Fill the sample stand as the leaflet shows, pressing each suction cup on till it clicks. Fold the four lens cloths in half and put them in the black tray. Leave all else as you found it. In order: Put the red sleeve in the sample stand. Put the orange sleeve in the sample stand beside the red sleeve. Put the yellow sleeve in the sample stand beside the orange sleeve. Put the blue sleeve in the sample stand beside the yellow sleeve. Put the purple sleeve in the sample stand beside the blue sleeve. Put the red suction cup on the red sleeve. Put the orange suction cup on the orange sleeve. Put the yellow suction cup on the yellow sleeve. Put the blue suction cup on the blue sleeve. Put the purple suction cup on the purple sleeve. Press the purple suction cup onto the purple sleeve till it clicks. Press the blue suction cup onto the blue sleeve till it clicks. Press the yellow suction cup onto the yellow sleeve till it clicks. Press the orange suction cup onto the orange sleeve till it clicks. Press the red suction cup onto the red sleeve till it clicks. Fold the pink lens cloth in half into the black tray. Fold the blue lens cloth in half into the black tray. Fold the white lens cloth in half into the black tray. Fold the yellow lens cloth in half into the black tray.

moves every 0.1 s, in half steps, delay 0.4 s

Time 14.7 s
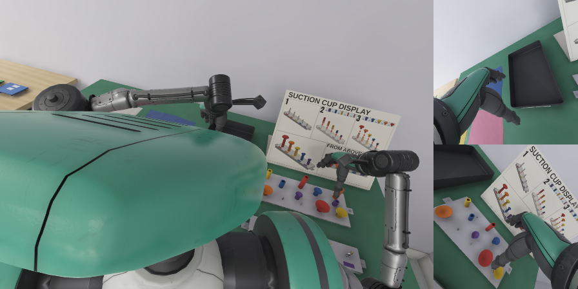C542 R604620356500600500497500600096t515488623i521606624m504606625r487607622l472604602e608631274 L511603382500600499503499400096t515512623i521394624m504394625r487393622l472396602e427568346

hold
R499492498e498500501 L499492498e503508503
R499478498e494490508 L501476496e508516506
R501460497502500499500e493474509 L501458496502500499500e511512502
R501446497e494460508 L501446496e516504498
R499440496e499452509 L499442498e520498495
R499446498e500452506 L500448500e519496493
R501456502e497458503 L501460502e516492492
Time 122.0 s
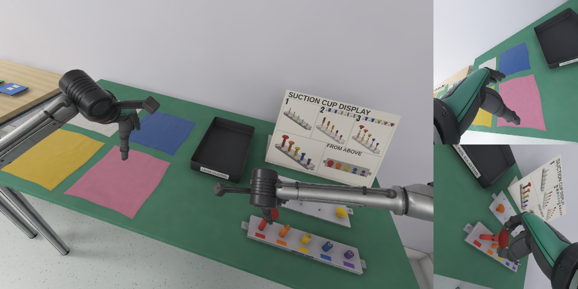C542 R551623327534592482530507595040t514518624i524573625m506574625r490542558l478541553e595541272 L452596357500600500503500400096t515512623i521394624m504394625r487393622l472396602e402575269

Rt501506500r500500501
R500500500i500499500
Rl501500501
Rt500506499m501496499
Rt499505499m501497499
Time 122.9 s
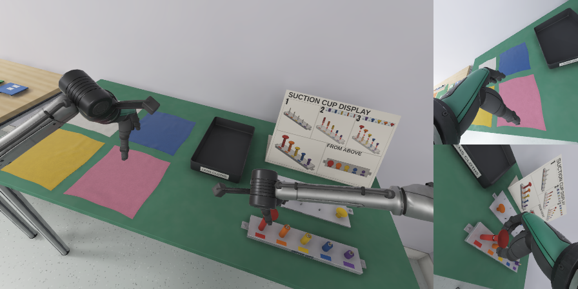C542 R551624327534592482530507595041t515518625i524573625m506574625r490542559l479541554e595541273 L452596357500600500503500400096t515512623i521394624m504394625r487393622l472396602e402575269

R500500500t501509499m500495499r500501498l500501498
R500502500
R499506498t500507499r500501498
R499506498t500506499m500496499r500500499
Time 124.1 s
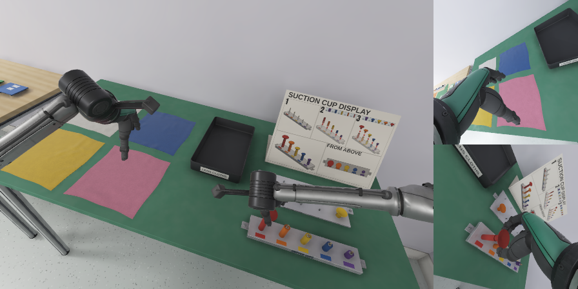C542 R551625327534592482530507595040t515517625i524572626m507574625r490541560l479541554e595542273 L452596356500600500503500400096t515512623i521394624m504394625r487393622l472396602e402575269

hold
Rt501504500m500498500
Rt500501500m500499500
Rt500499500i500501500m500501500
Rt500498500i500502500m500502500
R500500500t500498500i500503500m500503500
Rt500497500i500503500m500503500
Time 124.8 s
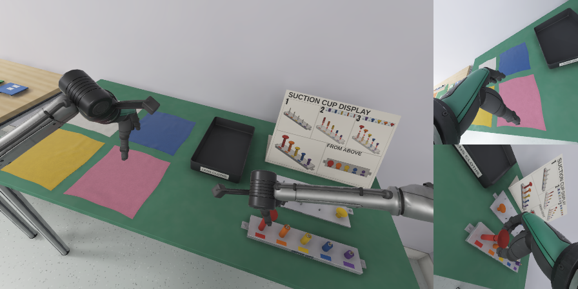C542 R551625327534592482530507595041t515517625i523572626m507574625r490541560l479541554e595542273 L452596357500600500503500400096t515512623i521394624m504394625r487393622l472396602e402575269

Rt500494500i500509500m500506500r500500502l500500501
Rt500496500r500499503l500499503
Rt500498500r500498503l500498503
Rr500499503l501499503
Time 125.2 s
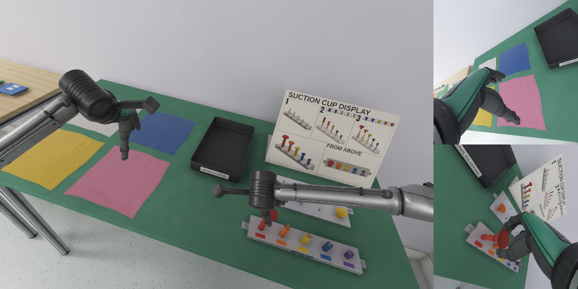C542 R551625327534592482530507595045t515515625i523574626m507576625r490541560l479541554e595542273 L452596357500600500503500400096t515512623i521394624m504394625r487393622l472396602e402575269

Rt501501500l500500502
Rr500500502
Rr500500502l500500501
hold
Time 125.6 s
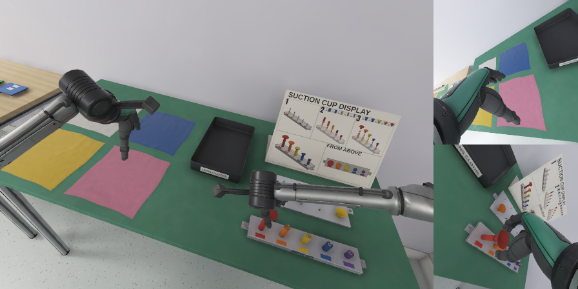C542 R551625327534592482530507595057t514510625i523582626m507582625r490540563l478539557e595542273 L452596357500600500503500400096t515512623i521394624m504394625r487393622l472396602e402575269

hold
R500494500
R500488500
R503480501
R504474505t500502500i500498500m500498500
R509472526504500505500t500503500i500499500
R516478552505500509500t500507499i500497499m500496499r500500497l500501498
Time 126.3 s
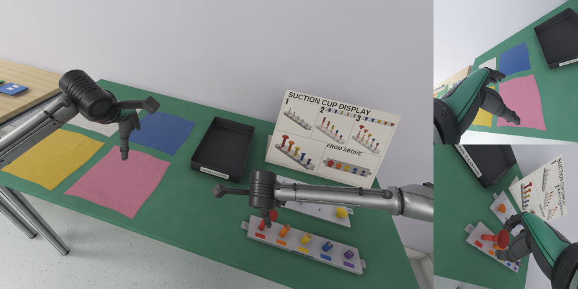C542 R551625327534592482530507595056t515511625i523582626m507582625r490540566l479539559e595542273 L452596357500600500503500400096t515512623i521394624m504394625r487393622l472396602e402575269

R523494570508500512500t500500499i500500499m500499500r500501500l501500500
R526514580510500516500t500499500i500499500r500500501
R526536580512500517500l500500501
R525550576512500517500l500500501
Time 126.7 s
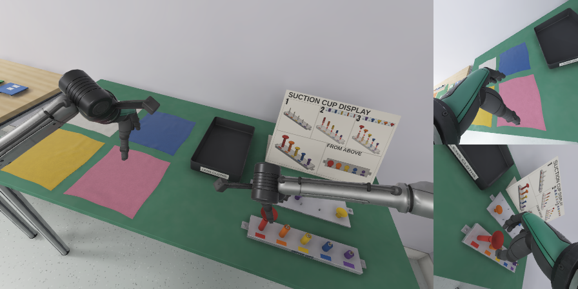C542 R552620329533593483530507595053t515513625i523581626m507581625r490540566l479539559e596540271 L452596357500600500503500400096t515512623i521394624m504394625r487393622l472396602e402575269

R522556569512500517500
R521556560512500515500
R516548545508500510500
R509538531
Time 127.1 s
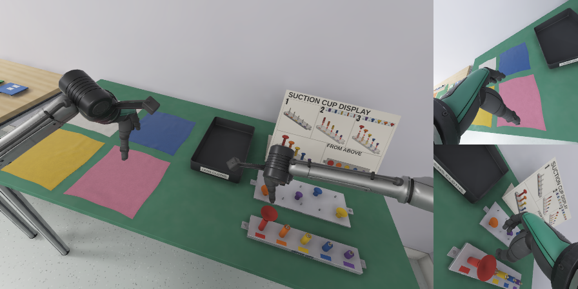C542 R557622345524596489529504596051t515514624i523580625m507579625r490540566l479539559e598544272 L452596357500600500503500400096t515512623i521394624m504394625r487393622l472396602e402575269

R504526518
R501516510
hold
R500502500
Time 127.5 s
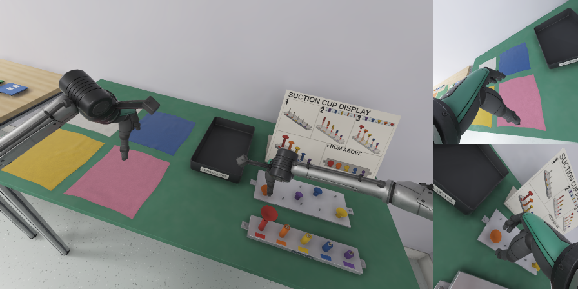C542 R561633358515599495529501596051t515514625i523580625m507580625r490540566l479539560e597552276 L452596357500600500503500400096t515512623i521394624m504394625r487393622l472396602e402575269

hold
hold
hold
hold
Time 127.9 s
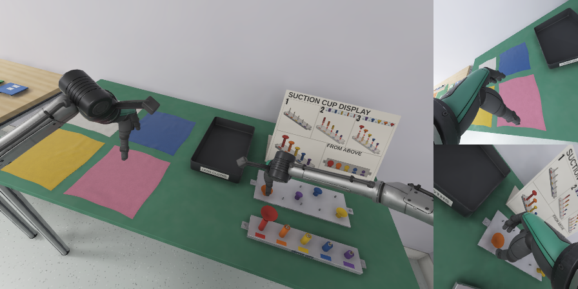C542 R561637360514599495529500596051t515514625i523580625m507580625r490540566l479539560e596554277 L452596357500600500503500400096t515512623i521394624m504394625r487393622l472396602e402575269

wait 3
R502504499
R502510499
R502518499e499514504
R502524499e501518504
R502522499
R500514500
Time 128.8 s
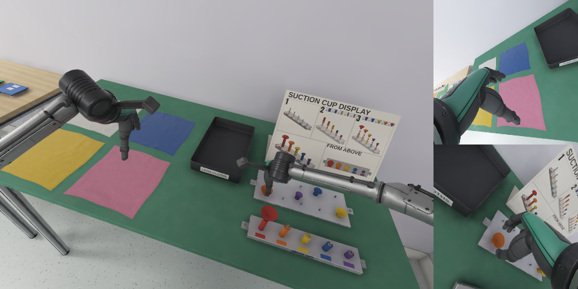C542 R561637360514599496529500596051t515514625i523580625m507580625r490540566l479539560e596554277 L452596357500600500503500400096t515512623i521394624m504394625r487393622l472396602e402575269

hold
R500502500
hold
hold
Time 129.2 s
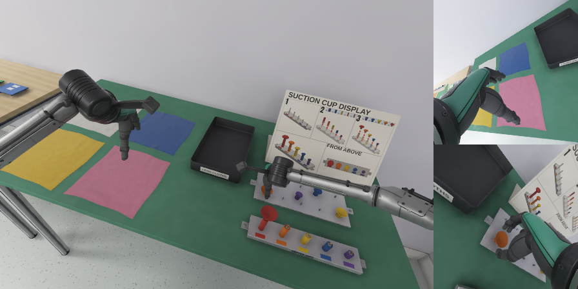C542 R562642360514599496529500596051t515514625i523580625m507580625r490540566l479539560e596557278 L452596357500600500503500400096t515512623i521394624m504394625r487393622l472396602e402575269

Rt500503500i500497500m500497500
Rt500505500i500495500m500495500
Rt500505500i500495500m500495500
Rt500505500i500495500m500495500
Rt500501500i500499500m500499500
